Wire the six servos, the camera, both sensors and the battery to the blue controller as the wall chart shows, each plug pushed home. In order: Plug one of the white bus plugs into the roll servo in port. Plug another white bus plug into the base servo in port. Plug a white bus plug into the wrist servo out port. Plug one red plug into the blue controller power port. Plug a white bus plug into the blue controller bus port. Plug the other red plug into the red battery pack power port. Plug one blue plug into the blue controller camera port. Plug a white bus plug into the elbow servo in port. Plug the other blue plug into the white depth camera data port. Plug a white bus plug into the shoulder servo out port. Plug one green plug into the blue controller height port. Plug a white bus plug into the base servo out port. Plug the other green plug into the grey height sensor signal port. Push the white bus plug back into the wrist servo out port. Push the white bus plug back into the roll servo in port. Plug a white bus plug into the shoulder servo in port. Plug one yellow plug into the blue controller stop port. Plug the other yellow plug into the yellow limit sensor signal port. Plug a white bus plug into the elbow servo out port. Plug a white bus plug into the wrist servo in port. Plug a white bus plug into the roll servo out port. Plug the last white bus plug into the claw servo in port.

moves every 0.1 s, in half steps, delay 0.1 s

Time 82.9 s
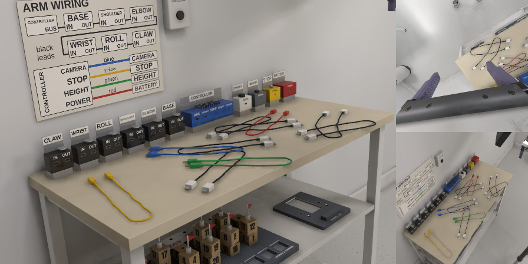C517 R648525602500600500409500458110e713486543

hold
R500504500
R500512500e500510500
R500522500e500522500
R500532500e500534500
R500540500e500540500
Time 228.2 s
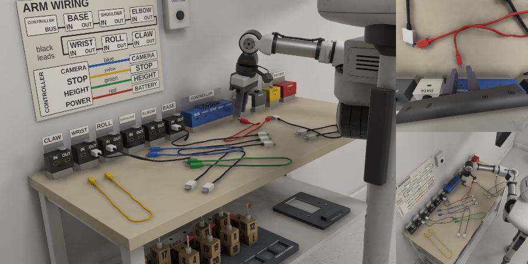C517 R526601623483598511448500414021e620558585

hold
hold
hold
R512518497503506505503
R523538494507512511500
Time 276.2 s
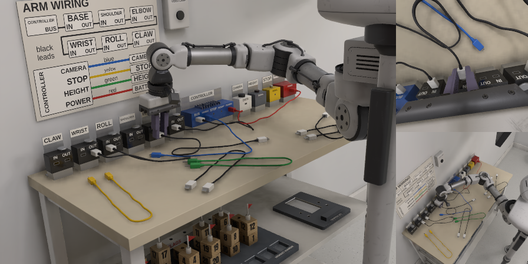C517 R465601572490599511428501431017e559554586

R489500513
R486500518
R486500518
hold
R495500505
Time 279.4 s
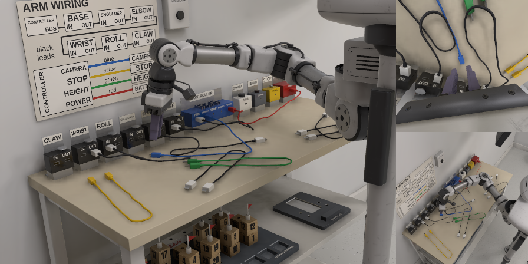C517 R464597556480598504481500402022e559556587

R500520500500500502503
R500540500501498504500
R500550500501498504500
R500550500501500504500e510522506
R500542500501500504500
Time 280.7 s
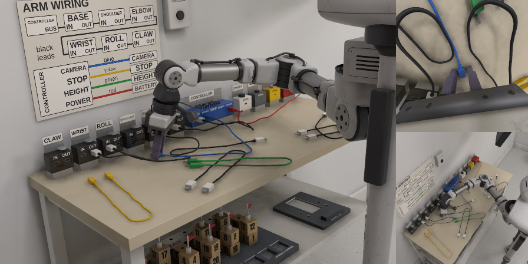C517 R464610556476597504482500402025e561563588

hold
hold
hold
R500498500
R500472500
R500442500
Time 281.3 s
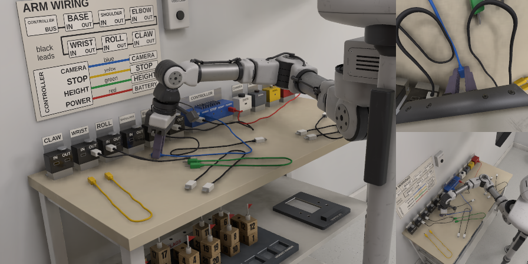C517 R464610556476597504482500402013e561563588

R507416502500504500500e501454494
R516404508500506500500e513446495
R540410519500506500500e533456500
R559426533500506498500e557468507
R574440542500506498500
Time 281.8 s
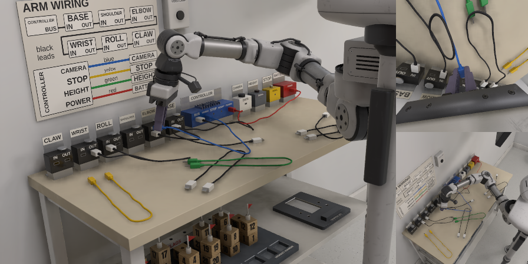C517 R468589558476597505478500402013e565552588

R581450544500508500500
R584456548500508500500
R586458549500508498500e582488501
R585456547500510498500e583486496
R584456548500510498500e577490494
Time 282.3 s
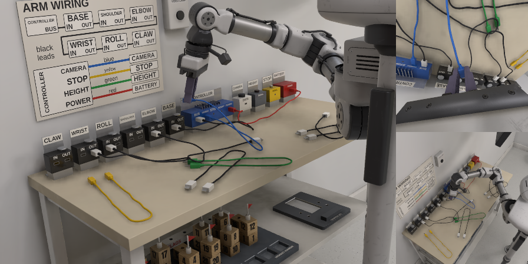C517 R490575571477597507472500404013e586548590

R584462550500510498500e585480486
R586470551500510500500e593472476
R589486553500510500500e589492476
R589502555500510498500e582518482
R588516557500512498500e580526481
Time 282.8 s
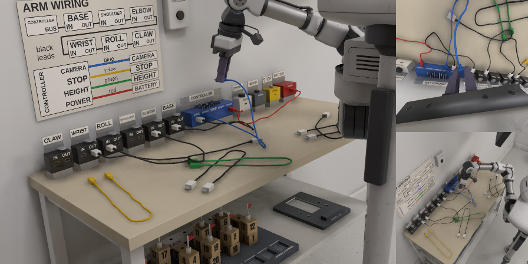C517 R514566585477597509463500407013e610545585

R585524555500512500500e586504465
R585528555500512500500e583504461
R587526555500512498500e571522469
R588526557500510498500e561528471
R586526557500510500500e557530470
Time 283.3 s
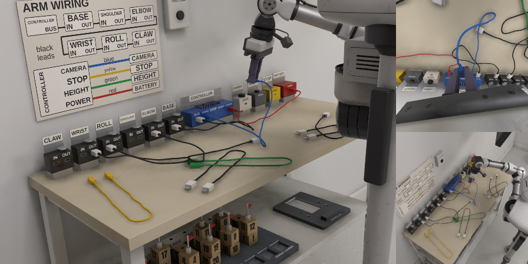C517 R537572601479597511453500412013e632550578

R585526555500512500500e554530468
R587526555500512498500e546528470
R587526555501512498500e542530471
R585528555502510500500e537526473
R586526557500510500500e536524471
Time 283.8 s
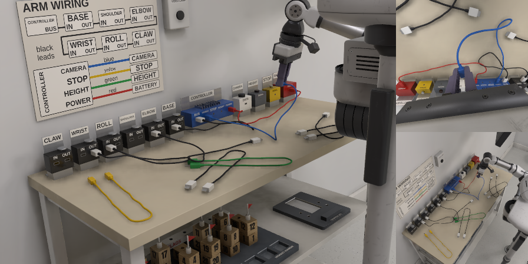C517 R561579616480597513444500417013e646558569

R587526555500510500500e529520475
R585526555500510498500e523516478
R575526556501510498500
R519522545502510500500
R458518531502510500500
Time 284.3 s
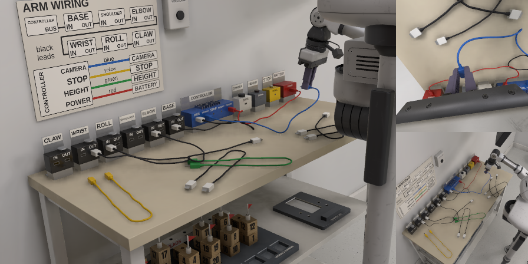C517 R584586632482597514436499423013e653564564

R415510514500510498500
R398502502500508500500e447484546
R392500495502506500500e446480542
R394504495500506500500e439484544
R398516496500506500500e438496542
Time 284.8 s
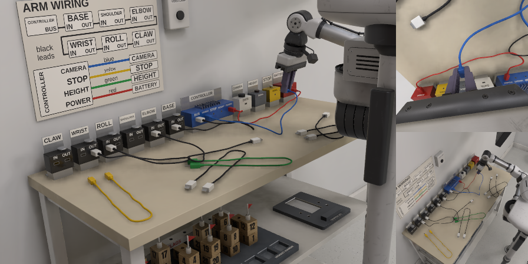C517 R563589635484597516430500428013e641561574

R407530498500506502500e443506536
R435548505500504502500e462514523
R466558514
R481540517
R485516516
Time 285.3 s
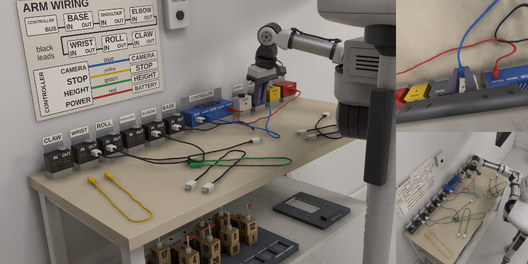C517 R543599636484597516427500431013e628564582

R492504508
hold
hold
hold
hold
R496498507504502499500
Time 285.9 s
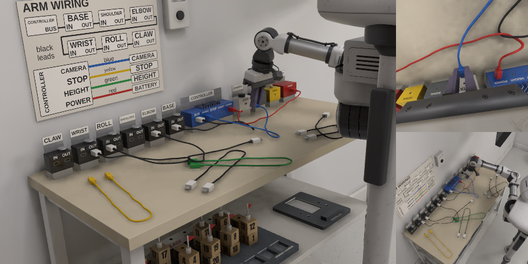C517 R540601638484597517427500431013e626565583

R489498515506502499500
R487498515
R488500511
R490500511
R490500511
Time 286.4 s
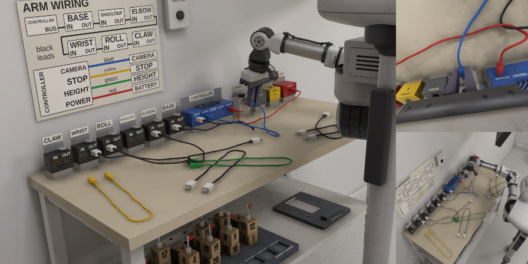C517 R538601641485597519427502432013e623564585

R488500511
R487498513502500501500
R487498515
hold
R497498505
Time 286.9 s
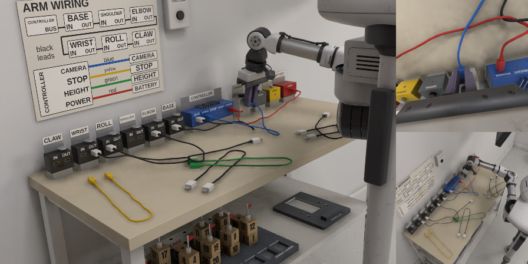C517 R536601643485597518427502432013e620564586

R502498500
R504498499
hold
hold
R502498500500500500513
hold
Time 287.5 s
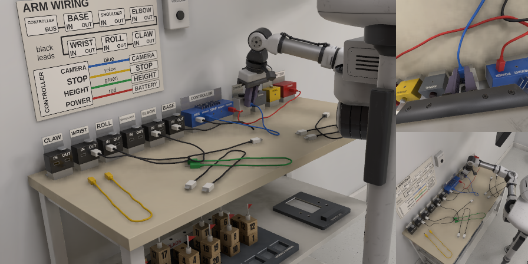C517 R536601643484597520427502432013e621565586

hold
hold
hold
hold
R501486496
R506462490e501474498
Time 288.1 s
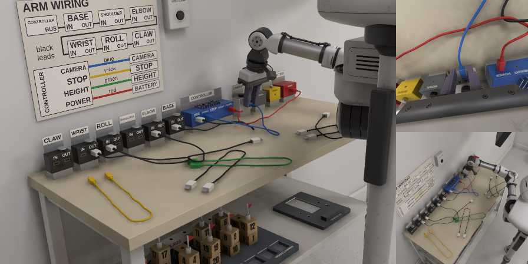C517 R536600643484597520427502432026e621565586

R507448480500506500500e505464495
R503448462500514500500e508466492
R499462443500530498500e508472492
R496482423498550499500e510476491
R494498415498562500500e508476492
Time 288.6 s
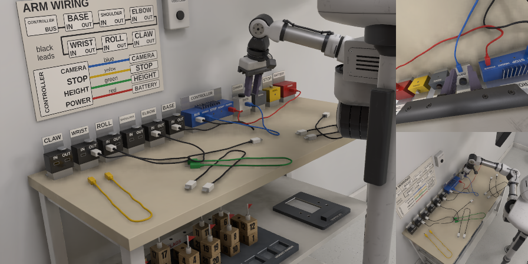C517 R537589635487597522419502441026e623557584

R494506417498566500500e502474493
R494510423496568501500e491476498
R495510427496570501500e484478502
R493510430496570501500e480478503
R494508432498568500500e478478503
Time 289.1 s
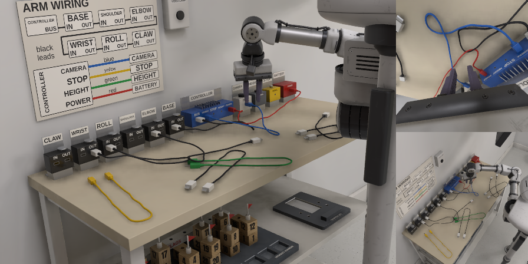C517 R536590613501597523400501500026e623551582

R496508431498568500500e478480503
R495508429497570503500e478476501
R494510425497570503500
R493510421498568500500
R493516421498564500500
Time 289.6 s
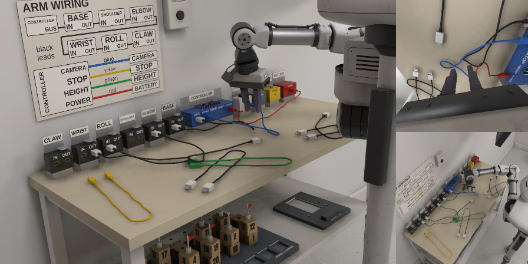C517 R535593593513598517421500561026e617544583

R494526423499558502500
R496532439500542502500
R498534466500524500500
R499526486498512500500
R499512496
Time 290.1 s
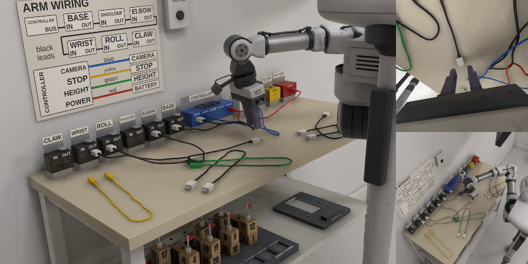C517 R534600576518598509455500589026e613543584

hold
hold
hold
hold
R500522500500498500503
R500542500e501516506
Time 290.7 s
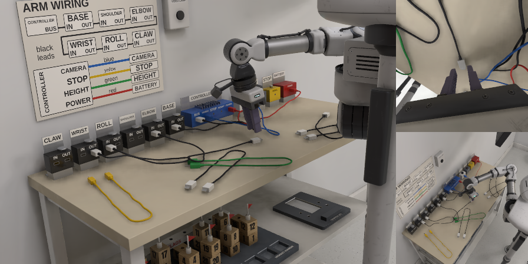C517 R534602576518598508456500590026e613544584

R500544502e499514504
R500534500
R500520500
hold
hold
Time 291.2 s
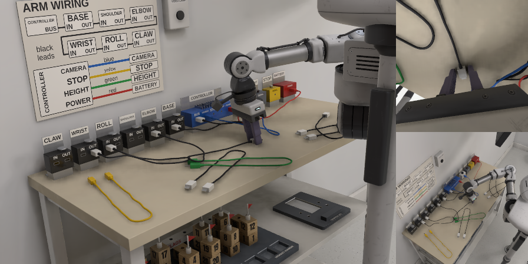C517 R534610576518598508456500590029e612547585

hold
hold
R500502500500500500471
hold
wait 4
R502486500500498500500
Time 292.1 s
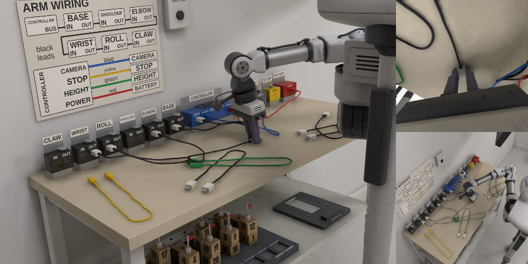C517 R534610576518598509456500590017e613547585

R502460500500496500500
R503432505500490500500
R505412513500482500500
R514414532500476498500
R524432558500470498500e529486485
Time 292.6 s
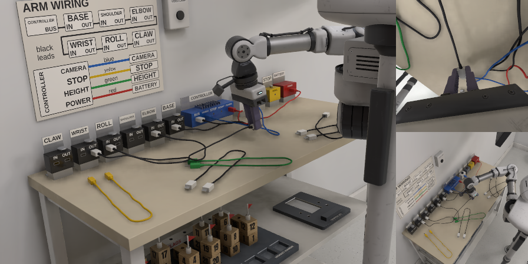C517 R534597577516598510449500586017e615542583

R533454578500466500500e539500484
R538470588500462500500e542496479
R523480585500460500500e527488483
R495484573502458500500e500494498
R461492542502456500500e471504515
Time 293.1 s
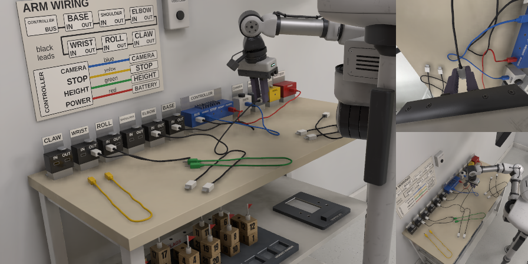C517 R542584597513598514424500564017e623540579

R428502499500454500500e448506525
R409508471500454500500e434504526
R404510461502454500500e430506525
R406510461500452502500e431510523
R407510463500452502500e429510519
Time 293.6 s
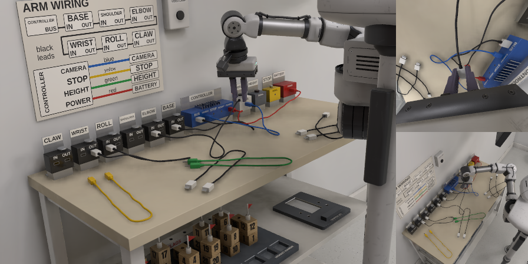C517 R523585597506598519404501527017e609541584

R406510461500454500500e424510516
R408510459500454500500e423508512
R411508454500454502500e426508508
R414506449499454502500e427508503
R417506444500456500500e424508500
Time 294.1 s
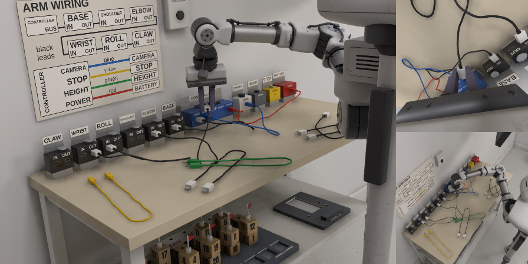C517 R498587585497598520402500482017e588543588

R418506440500460500500e423506496
R419506437500462502500e424506492
R419506437499464502500e423506488
R419512439498468500500e422508484
R421520439500470500500e422514482
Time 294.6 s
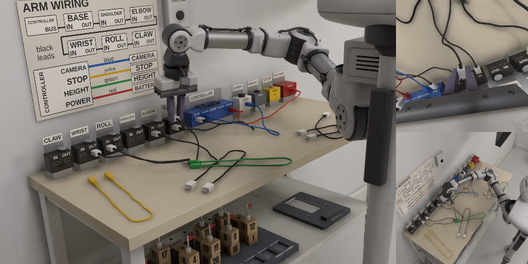C517 R475589569490598517416500446017e567545586

R436536456500476502500e439520486
R457554486500486502500
R475552508500494502500
R481530517
R487510513500498500500
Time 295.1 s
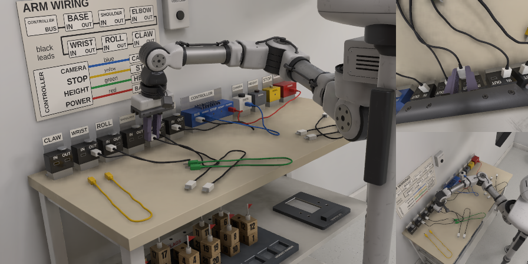C517 R460599561486598515427500432017e553551584

R494502508
hold
hold
hold
hold
R495500505
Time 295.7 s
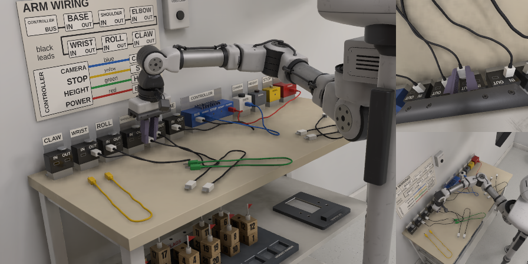C517 R459601562486598515427500431017e552552583

R490500511498502500500
R490500511
R492498508498500500500
R494498508
R492500510
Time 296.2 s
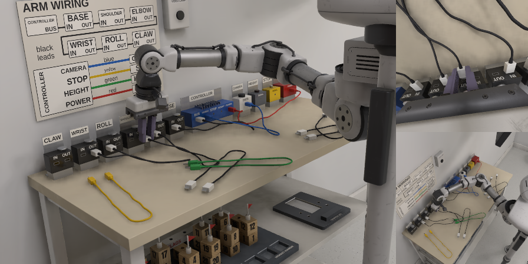C517 R456601565486598513427499432017e551553583

R487500513
R484500518
R486500518e493494496
hold
R497500505
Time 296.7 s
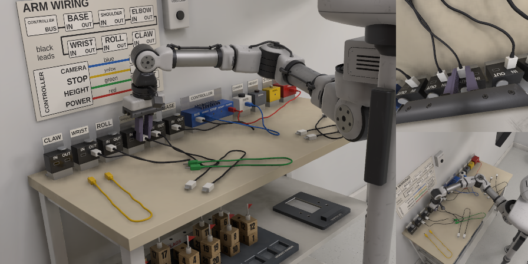C517 R454601567487598512427499431017e549553582

R502500500
R504500499
hold
hold
R502500500500500498510
R502500500500500498505
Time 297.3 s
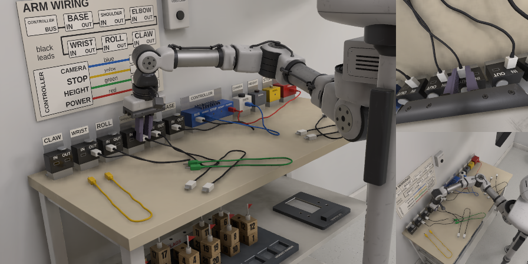C517 R454601567486598513427499432017e550553583

hold
hold
hold
hold
R501486498
R504460493
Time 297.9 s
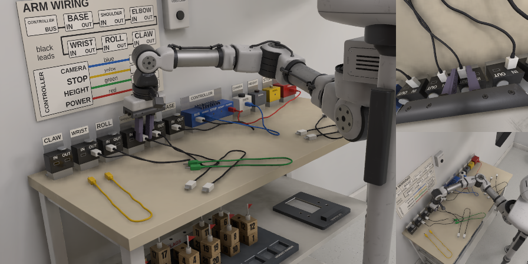C517 R455601567487598513427499432022e550553582

R515446484500498500500
R524448474500492500500
R540464462500480500500e531478507
R558486449502466500500e547488515
R568504442500454500500e552506520
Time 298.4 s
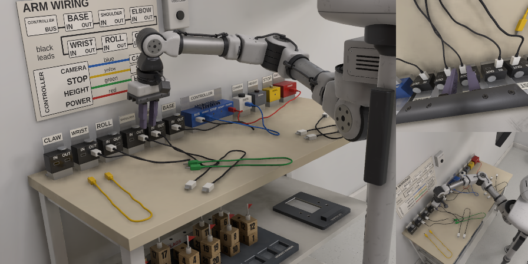C517 R460589561485598512432499426022e553547583

R570514442500446500500e553520522
R570518442500444498500e550524521
R572520441500444498500e545528518
R567524445500450500500e541530515
R558532451500458500500e534530512
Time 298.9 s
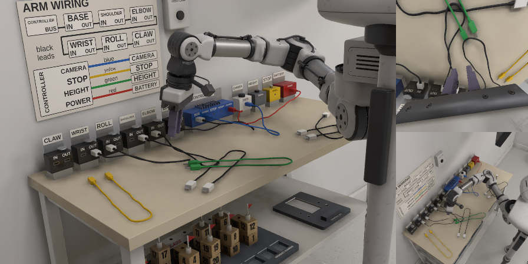C517 R480592546481598505475500403022e567552588

R542536463498470499500e523528509
R524536480498484499500
R510526491
R503512497
hold
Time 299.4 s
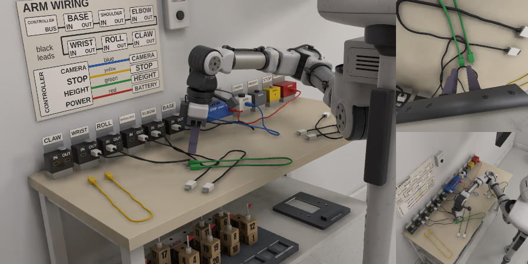C517 R489601537480598500498500400022e573558591

hold
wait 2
R500520500500502492500
R502538500501506485500
R502540500500504490500
R502530500
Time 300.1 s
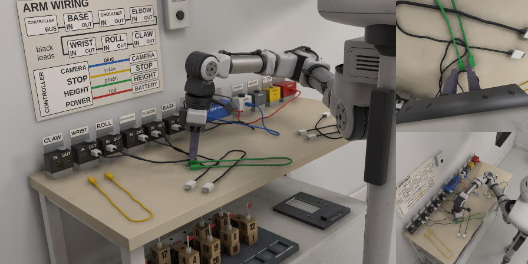C517 R490605537486599501496500400022e571559590

R500516500
hold
hold
R500494500
R500474500e497480497
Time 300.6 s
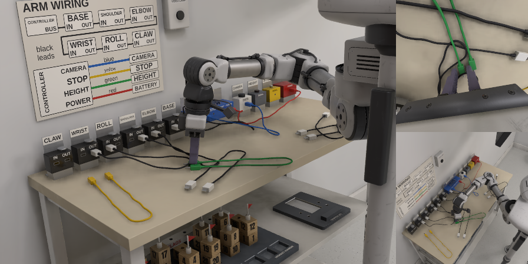C517 R490607537487599500495499400022e570561590

R500454500e501466496
R502452500e501470496
R500472500e500486498
R498490500e498494499
Re500498500
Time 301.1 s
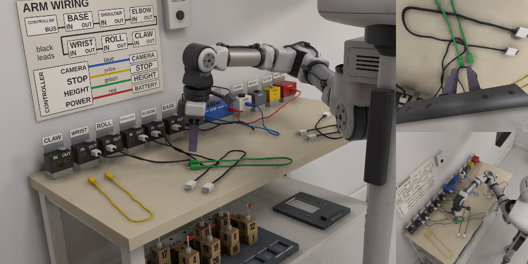C517 R490599537487599500495500400022e570555590

hold
hold
R500526502500498500497
R500548502
R500550502500498500500
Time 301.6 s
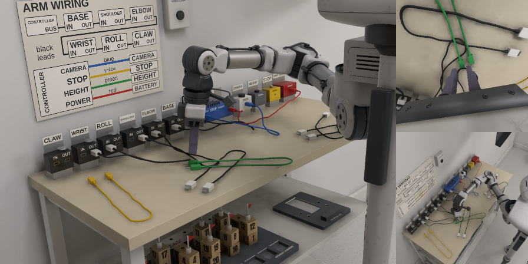C517 R490602537487599500496500400022e570556590

R500540502
R500522500
R500508500
hold
hold
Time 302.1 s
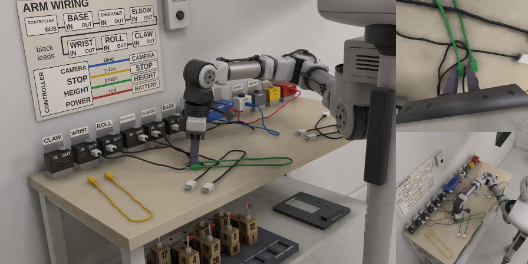C517 R490609538487599500497500400019e570561590

hold
hold
R500502500500500500481
hold
hold
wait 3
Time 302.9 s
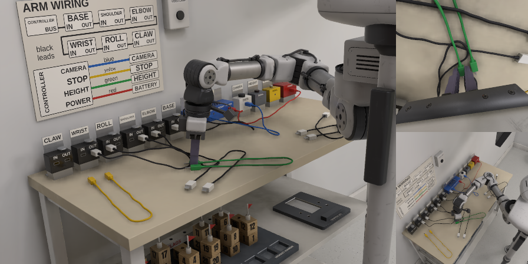C517 R490609538487599500497500400014e571561591

R504488501
R513466503500502500500
R527448518500510502500
R543444541501520506500e569474504
R550452556499524506500e585484504
